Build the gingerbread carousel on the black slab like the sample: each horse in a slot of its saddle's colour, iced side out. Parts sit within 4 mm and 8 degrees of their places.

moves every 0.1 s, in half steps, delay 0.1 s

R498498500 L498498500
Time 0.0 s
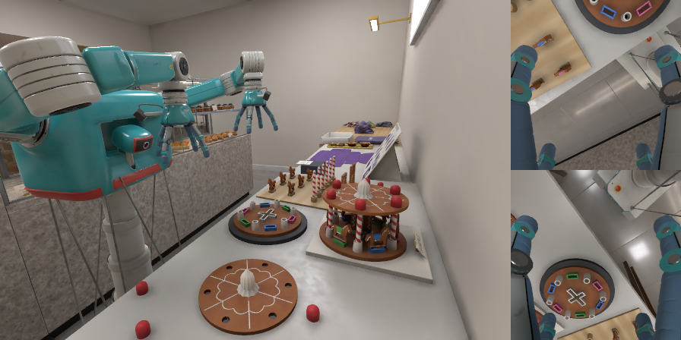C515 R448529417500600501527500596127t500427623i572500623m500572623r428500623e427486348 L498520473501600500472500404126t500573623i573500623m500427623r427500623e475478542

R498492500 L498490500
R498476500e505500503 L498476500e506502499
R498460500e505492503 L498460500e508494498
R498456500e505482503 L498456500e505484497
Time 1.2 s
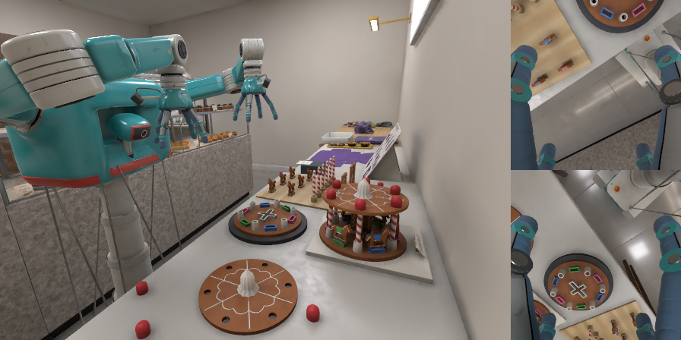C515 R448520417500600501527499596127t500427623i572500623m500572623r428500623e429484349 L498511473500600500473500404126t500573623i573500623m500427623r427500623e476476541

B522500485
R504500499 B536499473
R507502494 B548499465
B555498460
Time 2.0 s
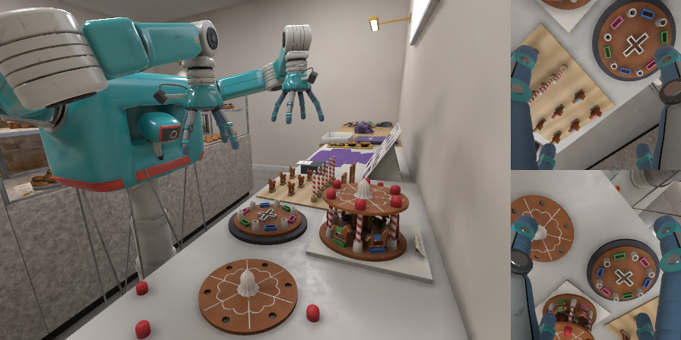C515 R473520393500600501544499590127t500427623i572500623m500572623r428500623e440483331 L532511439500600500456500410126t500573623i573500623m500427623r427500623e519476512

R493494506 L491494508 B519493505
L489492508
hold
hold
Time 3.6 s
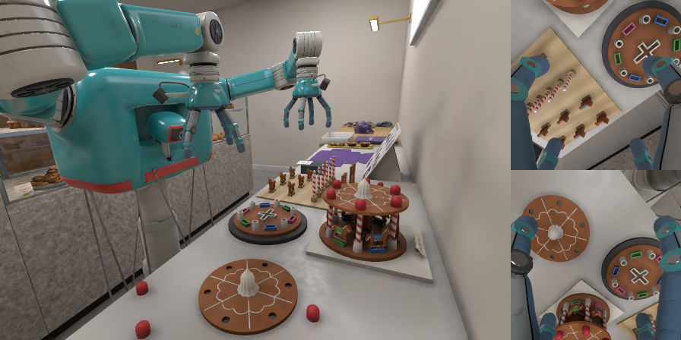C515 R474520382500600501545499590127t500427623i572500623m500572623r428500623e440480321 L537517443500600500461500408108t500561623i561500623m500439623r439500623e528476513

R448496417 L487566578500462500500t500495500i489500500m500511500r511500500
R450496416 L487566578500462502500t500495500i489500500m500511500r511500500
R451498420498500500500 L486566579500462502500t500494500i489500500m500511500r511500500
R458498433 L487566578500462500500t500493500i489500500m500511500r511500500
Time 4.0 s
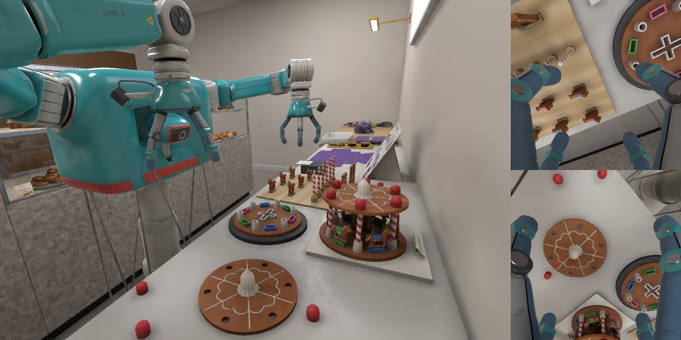C515 R464520364500600501545499590127t500427623i572500623m500572623r428500623e422481309 L535532460500600500488500401088t500554624i548500623m500452624r452500623e525481530

R469496449 L487566578500462500500t500492500i488500500m500512500r512500500
R482496471 L489566578500464500500t500491500i488500500m500512500r512500500
R492498489 L489566574500468500500t500491500i488500500m500512500r512500500
R498498498 L492560559500476500500t500489500i487500500m500513500r513500500
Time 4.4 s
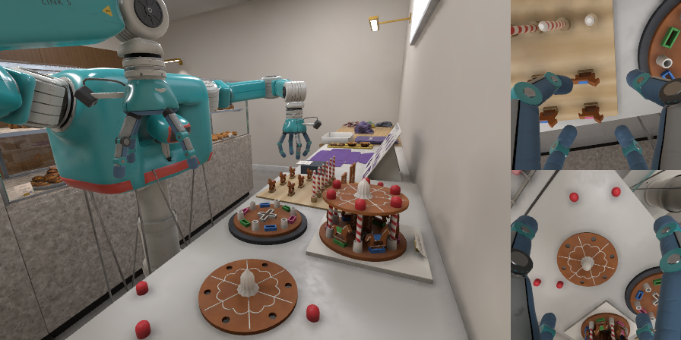C515 R458520355500600500545500590127t500427623i572500623m500572623r428500623e408481304 L533547476500600499515499401066t500544624i535500624m500465624r465500624e518484545

L494548540500488500500t500488500i494500500m500506500r506500500
L496528521t500487500i494500500m500506500r506500500
L498510509t500492499i497500499m500503499r503500499
L498500500500500500500t500492497i485500495m500515495r515500495
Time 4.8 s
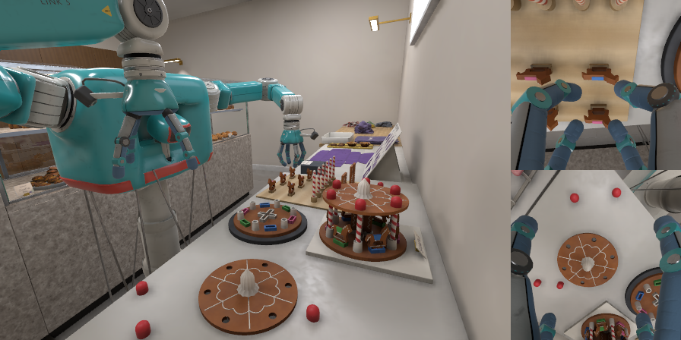C515 R458520355500600500545500590127t500427623i572500623m500572623r428500623e408481304 L532556484500600499523499403042t500530624i526500624m500474624r474500624e513486552

Lt500495500i498500500m500502500r502500500
Lt500493498i491500497m500509497r509500497
Lt500487495i485500492m500515492r515500492
L498496500t500499500i500500499m500499500r499500500
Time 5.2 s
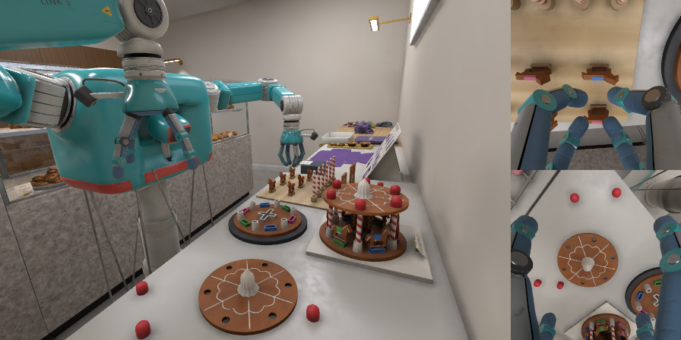C515 R458520355500600500545500589127t500427623i572500623m500572623r428500623e408481304 L532557484500600499523499403027t500522622i518500621m500482621r482500621e513486552

R498496500 L498494500t500504502i509500503m500491503r491500503
hold
R498496500 Lm500492503r492500503
hold
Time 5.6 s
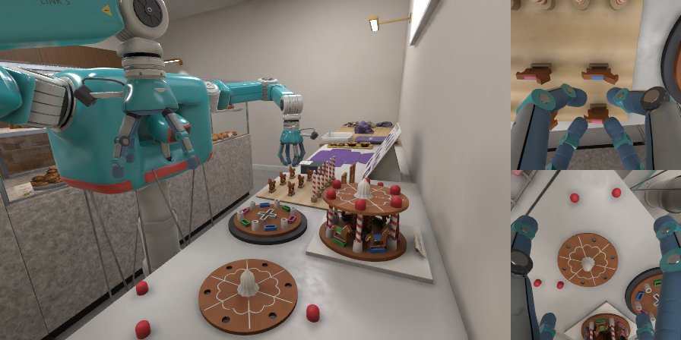C515 R458520355500600500545500590127t500427623i572500623m500572623r428500623e408481304 L532556483500600499523499403032t500523623i522500622m500478622r478500622e513486552

hold
L498518498
L497542495
L496562493
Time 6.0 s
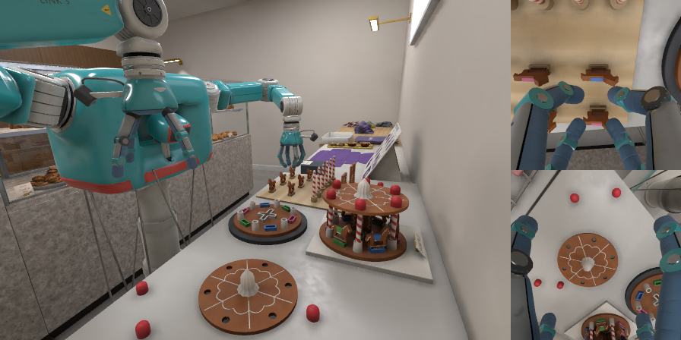C515 R458520355500600500545500589127t500427623i572500623m500572623r428500623e408481304 L531559483500600499523499403034t500524623i524500623m500477623r477500623e513487552

L496568493502500498500
L497562495
L498552498
L498540500
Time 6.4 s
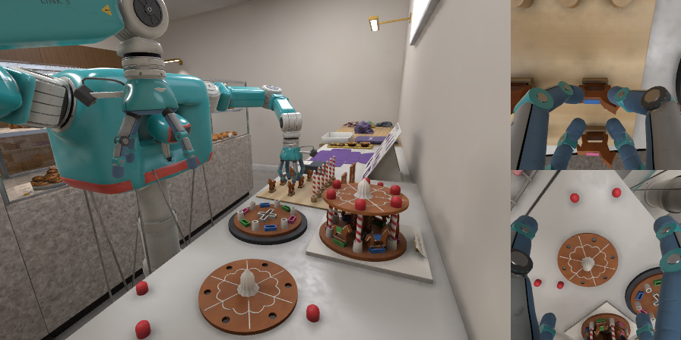C515 R458520355500600500545500589127t500427623i572500623m500572623r428500623e408481304 L531573482501600500523500403034t500524623i524500623m500477623r477500623e515495549

L498530500
L500514500
hold
hold
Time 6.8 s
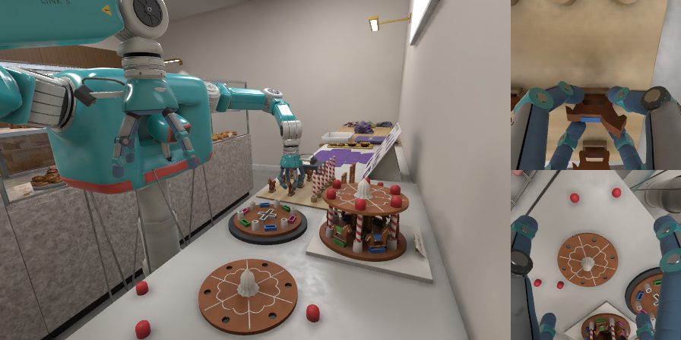C515 R458520355500600500545500589127t500427623i572500623m500572623r428500623e408481304 L531579482501600500523500403034t500524623i524500623m500477623r477500623e516499548

Lt500496500i496500500m500504500r504500500
Lm500505500r505500500
Lt500496500i495500500m500505500r505500500
L498498500t500496500i495500500m500505500r505500500
Lt500496500i495500500m500505500r505500500
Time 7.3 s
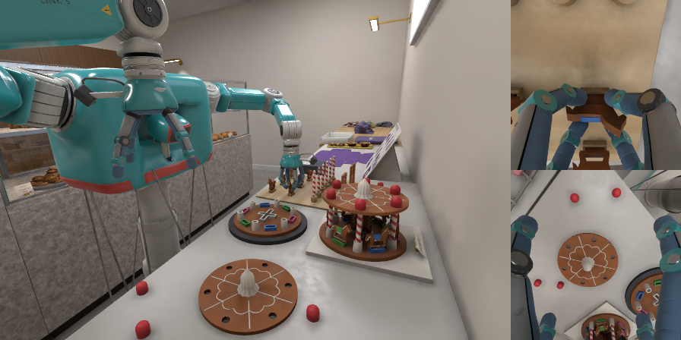C515 R458520355500600500545500589127t500427623i572500623m500572623r428500623e408481304 L531578482501600500523500403026t500520623i520500623m500481623r481500623e516499548

Lt500496500i495500500m500505500r505500500
Lt500496500i495500500m500506500r506500500
Lt500496500i495500500m500506500r506500500
Lt500496500i495500500m500506500r506500500
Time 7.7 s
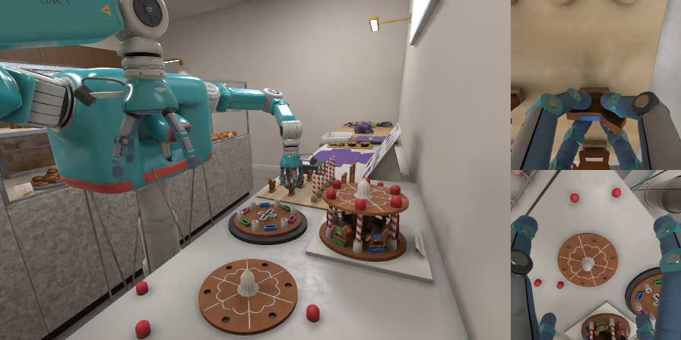C515 R458520355500600500545500589127t500427623i572500623m500572623r428500623e408481304 L531579482501600500523500403016t500515623i515500623m500486624r486500624e516499548

Lt500499500i499500499m500502499r502500499
Lt500497498i494500497m500507496r507500496
Lt500495497i491500495m500510494r510500494
L500496500m500509495r509500495
